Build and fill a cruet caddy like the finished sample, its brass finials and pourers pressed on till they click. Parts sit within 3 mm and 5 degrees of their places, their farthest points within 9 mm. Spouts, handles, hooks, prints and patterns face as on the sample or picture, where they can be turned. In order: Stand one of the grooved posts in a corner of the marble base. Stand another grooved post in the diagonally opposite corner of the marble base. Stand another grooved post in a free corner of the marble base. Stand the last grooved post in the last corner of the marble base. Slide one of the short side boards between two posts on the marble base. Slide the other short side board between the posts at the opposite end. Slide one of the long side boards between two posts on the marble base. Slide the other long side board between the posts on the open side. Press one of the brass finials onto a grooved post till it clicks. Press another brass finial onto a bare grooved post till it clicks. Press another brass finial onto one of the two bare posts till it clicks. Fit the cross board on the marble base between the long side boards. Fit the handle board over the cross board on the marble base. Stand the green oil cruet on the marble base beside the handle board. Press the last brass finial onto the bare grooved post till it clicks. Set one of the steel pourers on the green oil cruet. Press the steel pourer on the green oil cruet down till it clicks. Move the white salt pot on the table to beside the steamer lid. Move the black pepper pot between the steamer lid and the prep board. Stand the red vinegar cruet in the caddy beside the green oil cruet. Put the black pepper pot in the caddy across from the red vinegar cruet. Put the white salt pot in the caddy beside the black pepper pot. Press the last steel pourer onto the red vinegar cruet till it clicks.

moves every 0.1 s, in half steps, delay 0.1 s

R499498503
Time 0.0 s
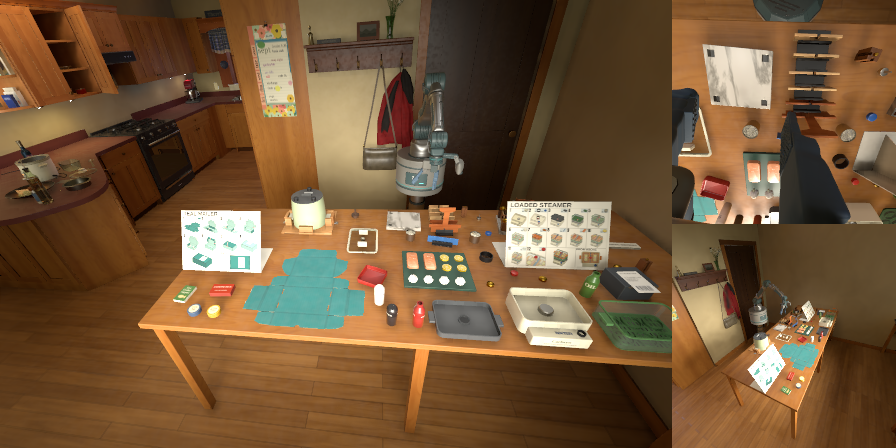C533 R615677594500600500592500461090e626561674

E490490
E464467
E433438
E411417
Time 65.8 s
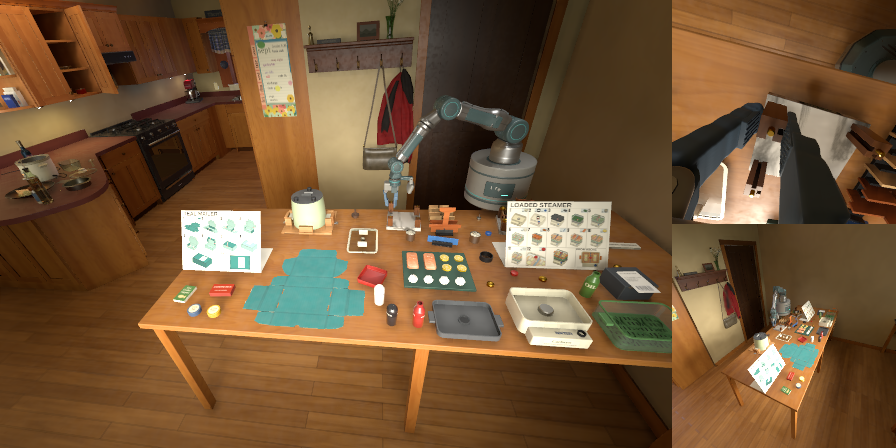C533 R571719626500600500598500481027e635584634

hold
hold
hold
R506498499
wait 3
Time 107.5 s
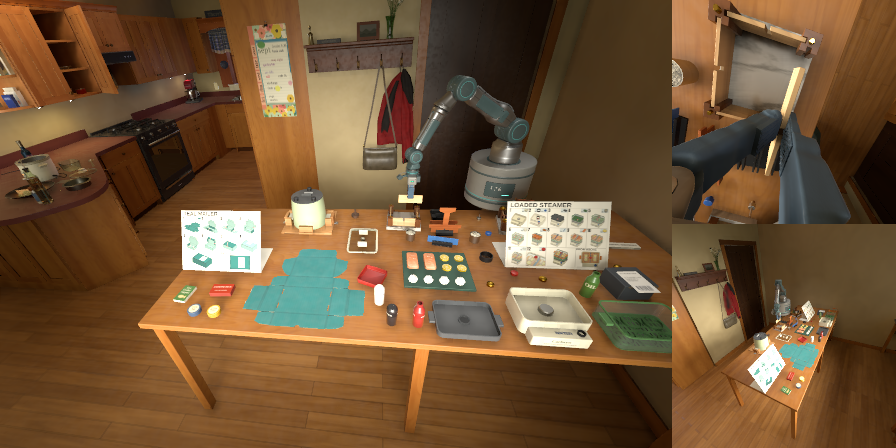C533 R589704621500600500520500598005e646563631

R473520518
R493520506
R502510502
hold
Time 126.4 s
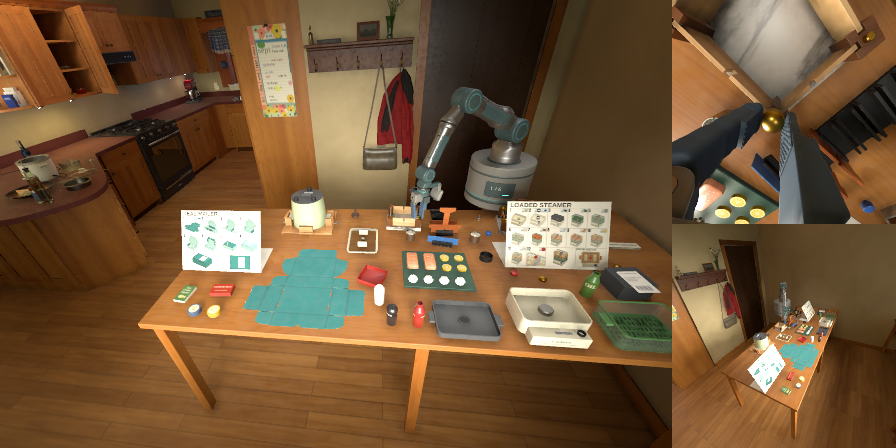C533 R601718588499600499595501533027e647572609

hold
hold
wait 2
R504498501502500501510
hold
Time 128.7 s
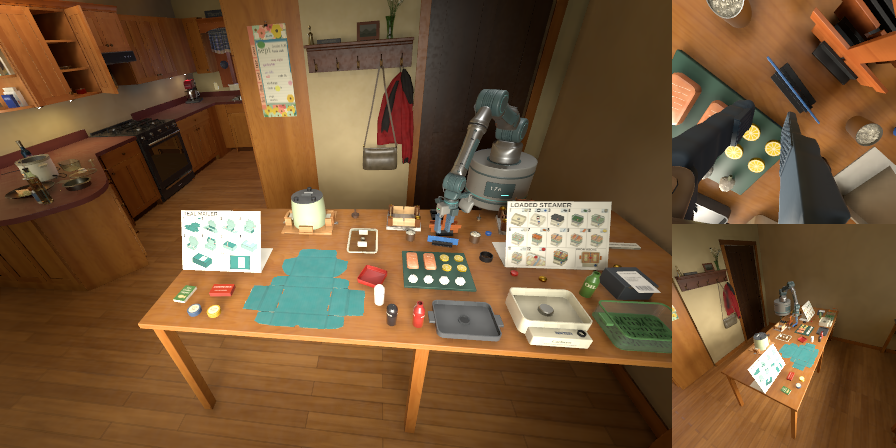C533 R624710537500600500597500525037e668572579

R574498397500504500503
R584498404498506500500
R590498409
R597498418498504500500
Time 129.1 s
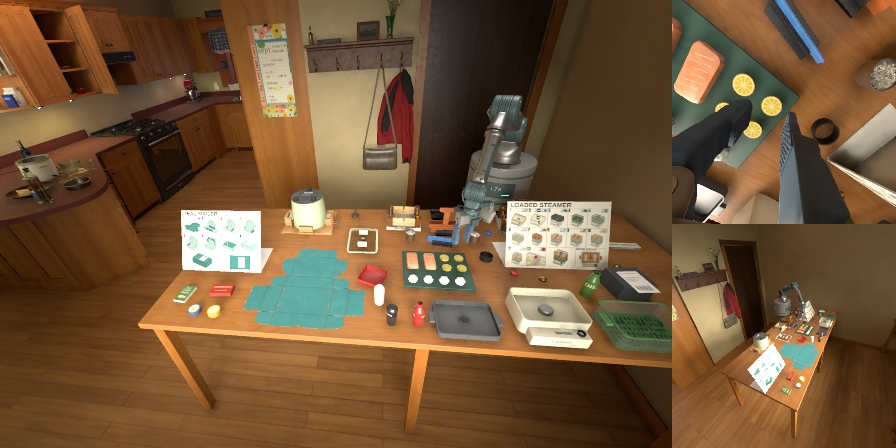C533 R638710518500600500597500523040e676575571

R605498425500504500500
R610496434498506500500
R613498439498506500500
R616498447
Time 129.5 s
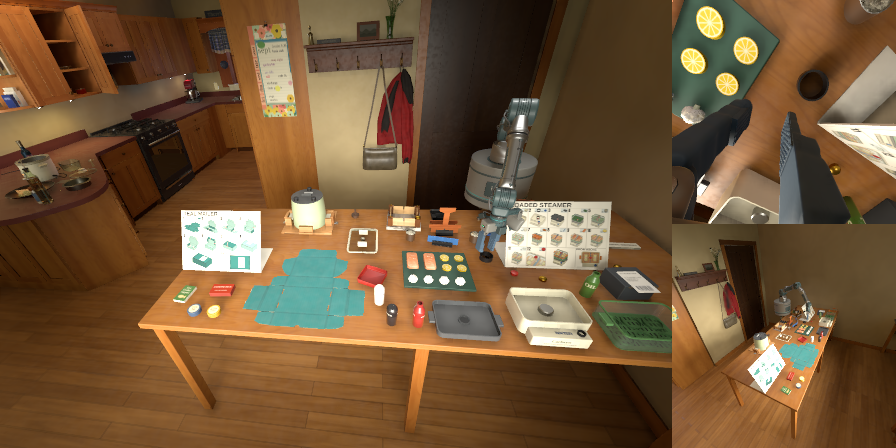C533 R659711501500600500598500519040e688578562

R619498450498504500500
R620498454498504500500
R619500455500504498500
R619504454500506498500
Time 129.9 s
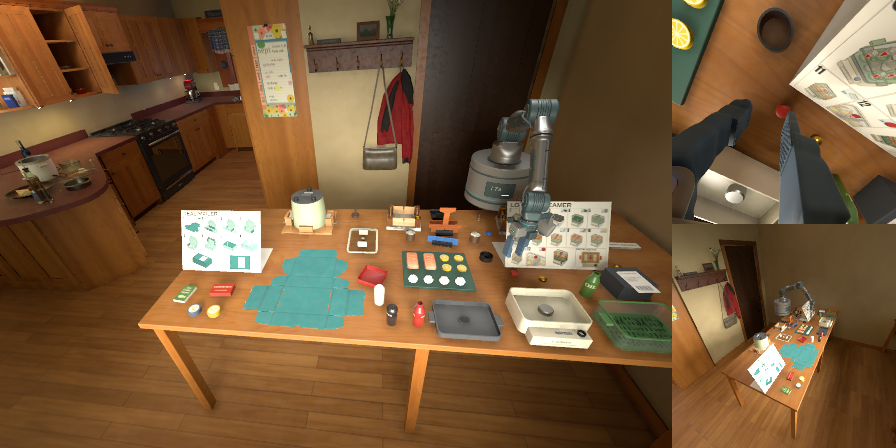C533 R684711490499600500599501516040e703578556

R614508455500506498500
R602516460
R582530470498502498500
R548548484
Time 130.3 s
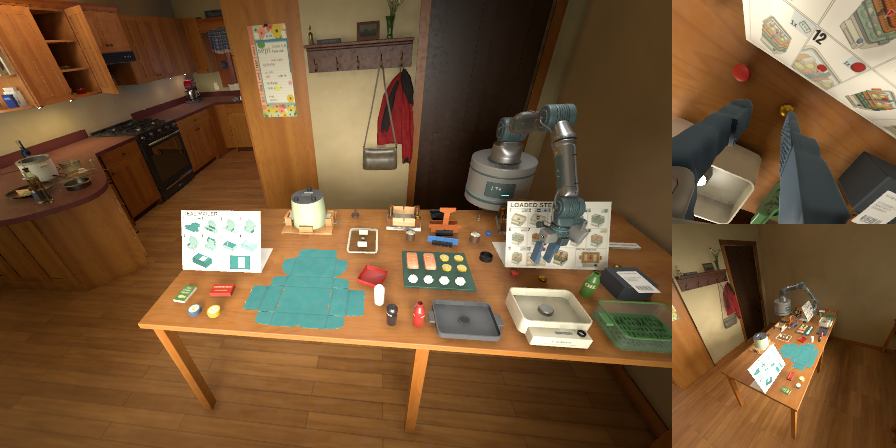C533 R710714480500600501599500512040e719586550

R519560494
R500550500
R498532502
R500512504
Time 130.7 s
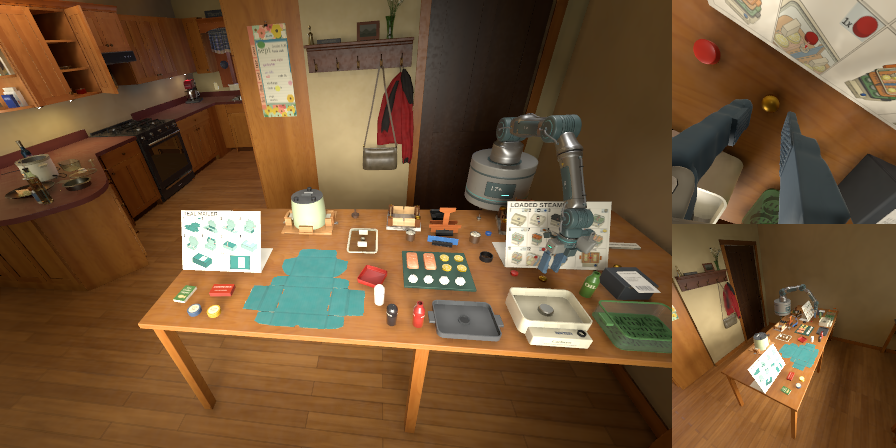C533 R714725478500600500599500512040e720594547

R500502504
hold
hold
hold
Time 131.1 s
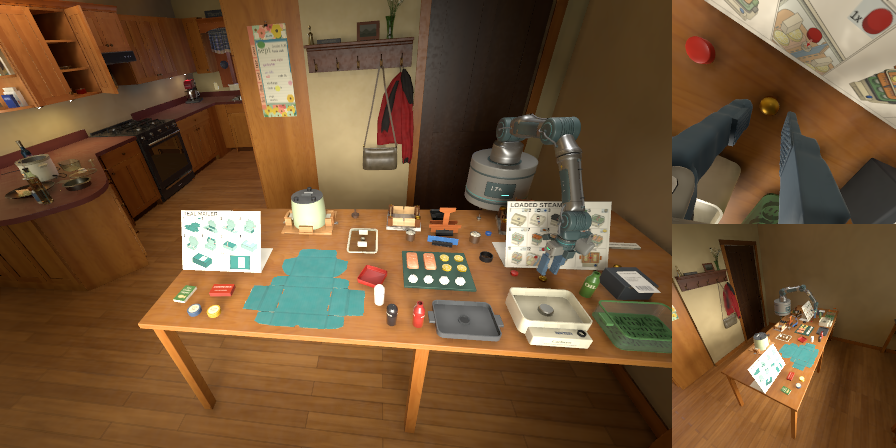C533 R714726478501600500599499512040e720595547

hold
R498496504
hold
R498498504
R498498504
hold
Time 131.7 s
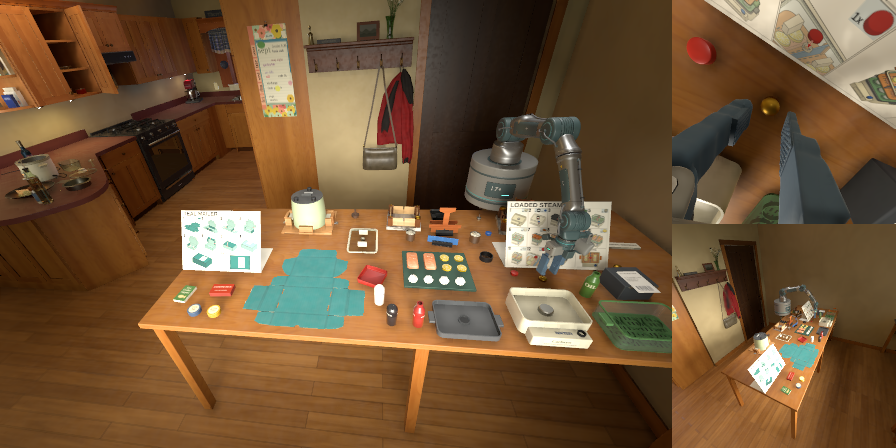C533 R714726478501600500599499512040e720595547

hold
R493510505
R489526507500500502500
R491538507
R496538504500500500496
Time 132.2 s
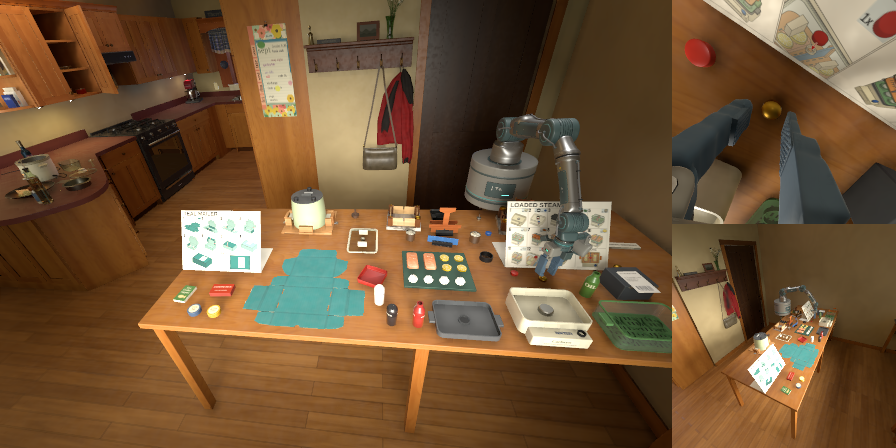C533 R712730479500600500599500512040e719598546

R496530504
R494520503
R496508502
hold
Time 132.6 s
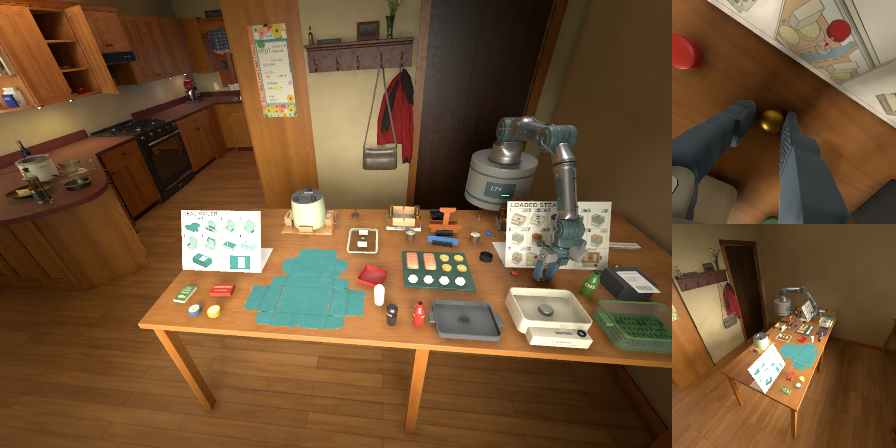C533 R712736479500600501599500512036e718602545

hold
R500496502500500500464
hold
hold
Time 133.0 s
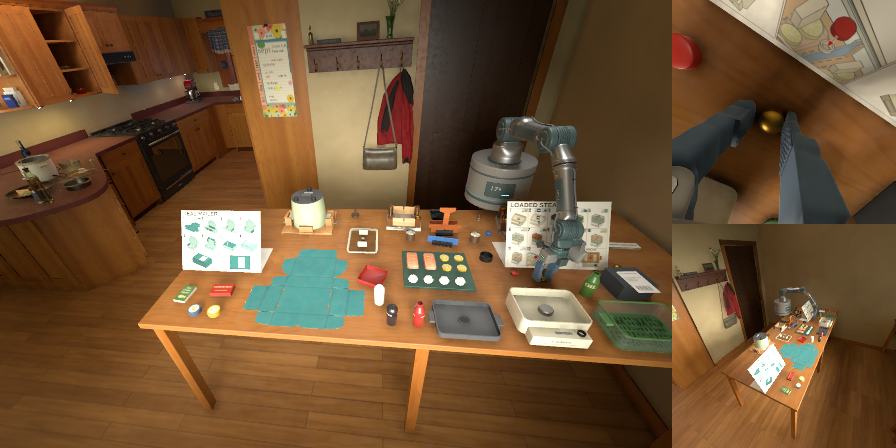C533 R711736479500600500599500512036e718603545

hold
hold
hold
R500478504
